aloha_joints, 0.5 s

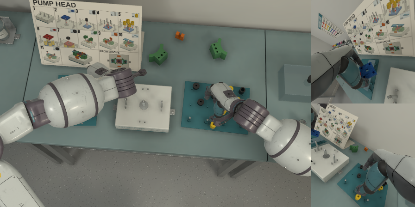R joints 130 61 -79 122 79 -67 54, 688 -153 154, -5 22 -97, 97 25 1, 44, tips 22 10 153, 22 94 155, 9 54 93. L joints -14 141 52 110 83 -93 104, 728 261 145, -15 17 -98, -68 -73 -2, 31, tips 22 -23 153, 22 -92 154, 8 -55 79. Torso joints 292. Base. Camera 250 21 1437, 32 2 -95, 8 -100 1
[-0.237, 2.463, 0.902, 1.927, 1.441, -1.632, 1.821, 0.26, 0.022, -0.023, 0.153, 0.022, -0.092, 0.154, 0.008, -0.055, 0.079, 2.262, 1.069, -1.381, 2.126, 1.379, -1.176, 0.935, 0.37, 0.022, 0.010, 0.153, 0.022, 0.094, 0.155, 0.009, 0.054, 0.093, 0.292, 0.000, 0.000, 0.000]

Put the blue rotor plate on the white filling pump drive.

[-0.242, 2.408, 1.072, 2.096, 1.342, -1.319, 1.526, 0.13, 0.024, -0.052, 0.147, 0.026, -0.063, 0.147, 0.008, -0.055, 0.079, 2.263, 1.068, -1.381, 2.125, 1.378, -1.177, 0.935, 0.17, 0.021, 0.031, 0.153, 0.022, 0.085, 0.155, 0.009, 0.054, 0.093, 0.292, 0.000, 0.000, 0.000]
